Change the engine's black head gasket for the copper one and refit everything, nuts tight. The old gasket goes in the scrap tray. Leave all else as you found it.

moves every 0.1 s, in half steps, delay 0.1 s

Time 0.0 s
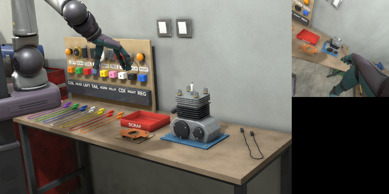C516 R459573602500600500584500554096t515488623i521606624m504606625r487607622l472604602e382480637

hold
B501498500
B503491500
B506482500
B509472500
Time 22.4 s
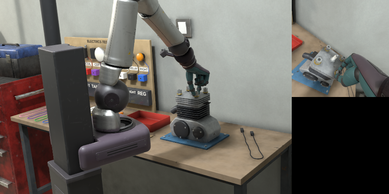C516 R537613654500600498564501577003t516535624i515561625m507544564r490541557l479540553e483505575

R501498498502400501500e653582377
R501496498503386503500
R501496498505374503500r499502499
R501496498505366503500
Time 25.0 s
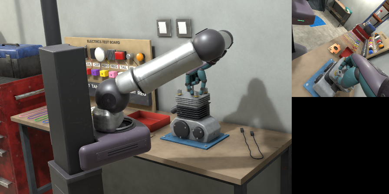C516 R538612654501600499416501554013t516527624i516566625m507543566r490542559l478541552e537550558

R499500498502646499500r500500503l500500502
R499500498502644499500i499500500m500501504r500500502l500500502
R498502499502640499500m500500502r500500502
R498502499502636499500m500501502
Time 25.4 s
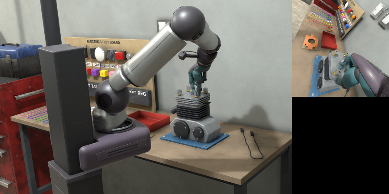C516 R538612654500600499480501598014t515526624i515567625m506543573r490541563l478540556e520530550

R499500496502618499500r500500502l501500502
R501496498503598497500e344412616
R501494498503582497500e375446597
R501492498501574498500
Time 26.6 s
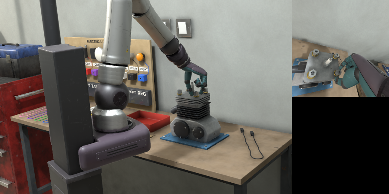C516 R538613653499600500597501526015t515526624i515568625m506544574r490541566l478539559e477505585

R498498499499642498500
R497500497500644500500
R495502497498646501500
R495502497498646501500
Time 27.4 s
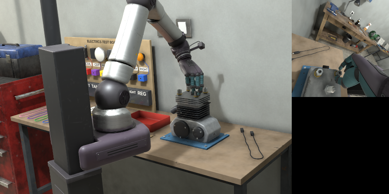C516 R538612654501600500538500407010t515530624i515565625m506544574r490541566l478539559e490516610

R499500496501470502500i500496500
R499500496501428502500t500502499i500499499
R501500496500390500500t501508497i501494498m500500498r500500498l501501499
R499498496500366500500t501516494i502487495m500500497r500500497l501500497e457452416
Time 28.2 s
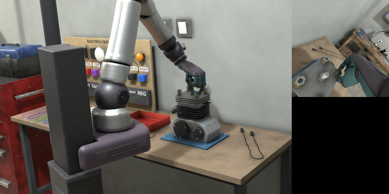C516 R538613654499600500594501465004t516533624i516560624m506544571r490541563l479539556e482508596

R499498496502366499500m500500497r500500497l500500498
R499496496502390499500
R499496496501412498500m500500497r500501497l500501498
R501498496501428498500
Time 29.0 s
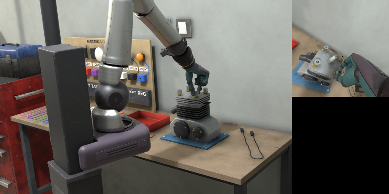C516 R538613654500600499571501570003t516534624i516561624m506544565r490541557l478540552e480504578

R501498498502432501500
R501498498502414501500
R501496498503394503500
R501496498502374501500e684638383
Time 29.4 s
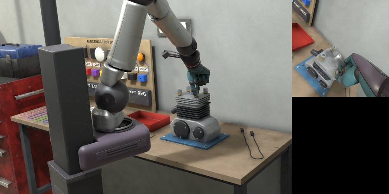C516 R538613654500600498541502591004t516534624i516561624m506545562r490542556l478541551e494509566

R501494498504362501500
R501496498504358501500
R501496498503356503500
R499496498501356502500
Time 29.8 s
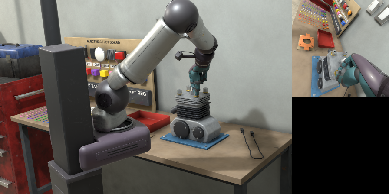C516 R538613654501600499471501596004t515534624i516561624m506545562r490542556l478541551e522531550

R499496498501354502500
R499498498501354502500
R499496498501356502500
R498496499499386502500
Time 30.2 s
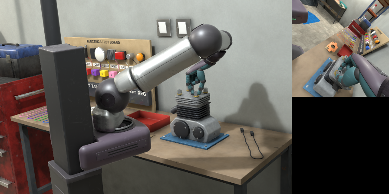C516 R538612654501600500412501547004t515534624i516561624m506545562r490542556l478541551e538550560

R498496499499430502500
hold
hold
hold
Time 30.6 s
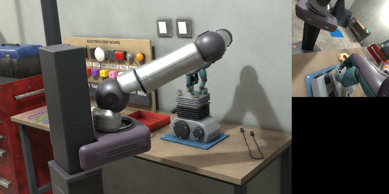C516 R538612654500600500400500499004t515534624i516561624m506545562r490542556l478541551e541555573

hold
Rt501511497i502489497r500501500
R498498499499502498500t500503499i500497499r500501500
R498498499499506498500t500499500i500502500r500499500
R499498498500518500500t500497500i500504500r500499500
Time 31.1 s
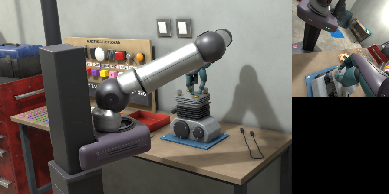C516 R538612654500600500400500499006t515533624i516561625m506545562r490543556l478541551e541555574

R499498498500554500500t500497500e493490452
R499498498500592500500
R499498498500624500500t500497500m500499503r500499502l500499501
R499498496502638499500t500497500i499501500m500499506r500498503l501497503
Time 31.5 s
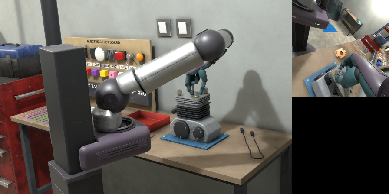C516 R538612654500600499404500529011t515530624i516565625m506545562r490542556l478541551e540553568

R499498498502644499500t500497500i499502500r500499506l501499505
R499498498502644499500m500498505l500499504
R499500498502644499500i500501501m500498504r500500503l500499503
R499500498502644499500m500499504r500500502l500500502
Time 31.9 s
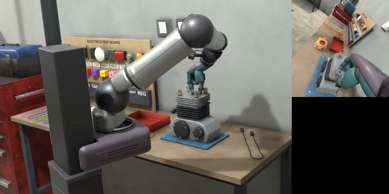C516 R538612654500600499452501587013t515527624i515567625m507543569r490540562l478539556e529540552

R499502496502642499500r500500502l501500502
R499502496502638499500
R499500496501620498500m500501502r500500502l500500502
R501496498501598498500e348418613
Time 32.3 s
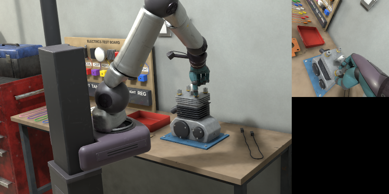C516 R537613654499600499526502597014t515526624i515568626m507542572r491540564l479539558e505516557

R501492498501580498500e378450594
R501492498501572498500e405470577
R499494498501568498500e424480564
R499494498501568498500
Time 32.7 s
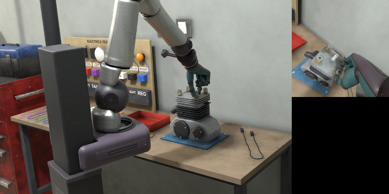C516 R538613653499600499566501575014t515526624i515568626m507543574r491540566l478539559e484505574

R499496498502568499500
R501496498502570499500
R501496498499580498500
R501496498499602498500
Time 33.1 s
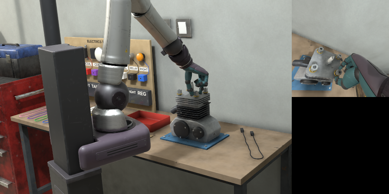C516 R538612653499600500589501546014t515526624i515568626m507543574r491540566l478539559e476504582

R499498498499624498500
R500498500501638498500
R499498498499644498500
R498500499499644498500
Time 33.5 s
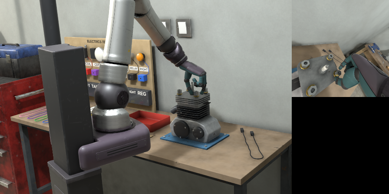C516 R538612654500600501598500483014t515526624i515568626m507543574r491540566l478539559e478506591

R495500497498644501500
R493502498499644502500
R493500498499624502500t500504501i500494500
R495500497499582502500
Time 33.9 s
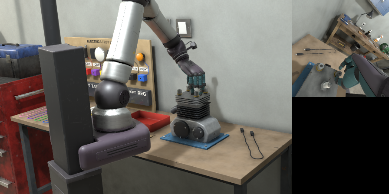C516 R538612654501600500557500418014t515526624i515567626m507543574r491540566l478539559e485512606

Rt500504500i500494500
R497500497501506502500
R499500496501474502500t501507498i501493498
R499500498500430500500t501513496i502487495m500500497r500500497l501501498
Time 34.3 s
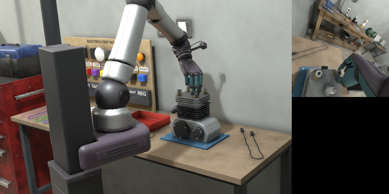C516 R538612654500600500536500407007t515530624i515561626m507543574r491540566l478539559e489516612

R501498498500394500500t502520494i504481493e467462436
R499498498502370499500i503482493m500500497l501501497
R501498498500360500500t502519494m500500497r500500497
R499498498500356500500t502518494i502483493m500500497l500500498
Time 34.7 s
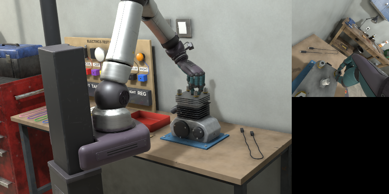C516 R538612654500600500579500439004t515532624i516559625m507543570r491540563l479540557e484511604

R499498498500356500500t502516495i503485495m500500497r499500497l500500498
R497498497500360500500t502515495i502487495m500500497r499500497l500500498
R497498497502370499500t502513496i502488496m500500497l500501498
R497498497502392499500t501512496i501489496m500500497r500501497l500501498
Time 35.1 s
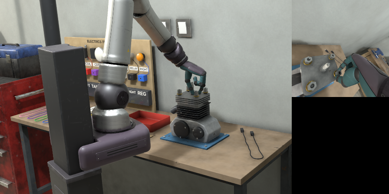C516 R538612654499600499599501513004t516532624i516559625m507543567r490540559l479540554e477505589

R499498496502414499500i502489496m500500497l500501498
R499498496502430499500t500510497m500501498l500501498
R499500496502436499500t500512497i502485495r500501499
R501500498502438501500t501514496i503483494m500501499r500502499
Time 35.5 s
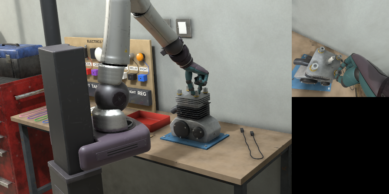C516 R538612654500600499581501558004t516534624i516561625m507544563r490541557l478541552e475504582

R501500498502436501500t501515495i503482493
R501500498502436501500t500513495i503484494e580518433
R499498498502434501500t500512496i502485495
R498500499501424502500
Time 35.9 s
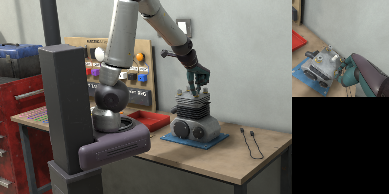C516 R538612654501600499556500583004t516534624i516560625m507545563r490543556l478542551e484505574

R498498499501400504500t500515495i502482493
R499498498501378504500i503482493
R499496498503364503500
R501496498503358503500t502515495
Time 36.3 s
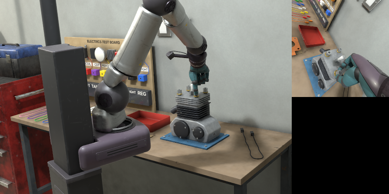C516 R538612654501600498505502600004t515534624i516560625m507545563r490543556l478542551e504515558

R499496496503358503500
R499498496501356504500
R499498496501356502500
R499498496501356502500
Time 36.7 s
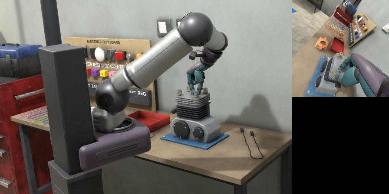C516 R538612654501600500433500574004t515533624i516560625m507545563r490543556l478542551e529539553

R499498496500356500500
R499498496498376501500i502483494
R499498496498418501500
hold
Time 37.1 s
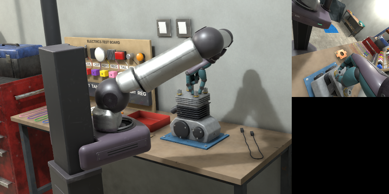C516 R538612654500600501400500509004t515533624i516560625m507545563r490543556l478542551e539551569

hold
Rt501513496i503484495
hold
Rt501510497i502488496
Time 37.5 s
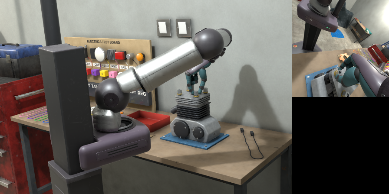C516 R538612654500600500400500498004t515533624i516560626m507545563r490543556l478542551e540553574

Rt500504499i500495498
R499498496500502500500t500499500i499501500
R499498498500510500500t500497500i499503500
R499498498500522500500t501495500i500504500
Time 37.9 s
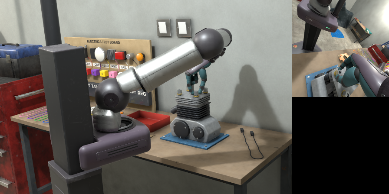C516 R538612654500600500400500499006t514532624i515562626m507545563r490543556l478542551e540553574

R498500499500558500500t501494500i500506499m500500502r500498503l500500502
R498498499500598500500m500499507r500498506l501498505e477466413
R499498496500630500500i500503500r500498506l500499503
R499498496500646500500m499500506r500500502l501497504
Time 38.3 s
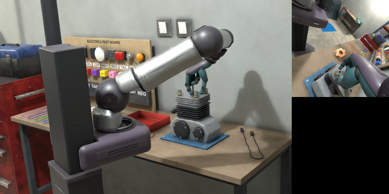C516 R538612654500600499405500531015t515526624i515568625m507544567r490541560l478540555e539550568

R499498498502652499500m499500502r500500502l501498503
R498498499502654499500m500500502r500500502
R498498499502652499500m500500502l500500502
R498500499502648499500m500500502r500500502
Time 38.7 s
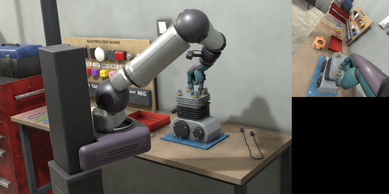C516 R538612654500600499458501591015t515526624i515569625m506544571r490540563l479538558e526536553

R499502498502636499500m500500502r500500502
R501502498502620499500m500500502r500500502l500501501
R501500498501606498500m500500502e344408607
R501496498501594498500
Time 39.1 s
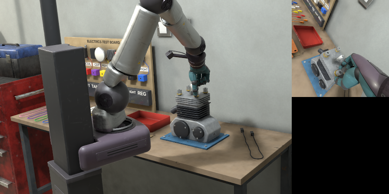C516 R538613654499600499529502596015t515526624i515569625m506543573r490540566l479539559e502514560

R499494496501582498500e381456591
R499492498501572498500
R499492498501568498500e428486556
R499494498502566499500e446492547
